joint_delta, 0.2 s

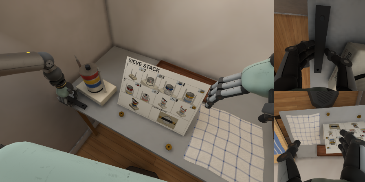R joints 153 45 -116 136 -73 44 101, 354 -197 394, 1 0 -100, 24 97 0, 112, tips 0 -65 145, 23 64 147, 0 64 147, -23 64 147. L joints 92 69 -123 87 -58 3 -87, 460 514 17, 0 -1 -100, 97 -26 0, 25, tips 0 22 144, 23 -21 146, 0 -21 146, -23 -21 146. Torso joints 751. Base. Camera 125 18 690, 59 14 -79, 24 -97 0

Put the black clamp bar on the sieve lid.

R500498500498500501499501t500500500i500500500m500500500r500500500 L495498498498505500501483t500481493i500510497m500510497r500511497 B500500500
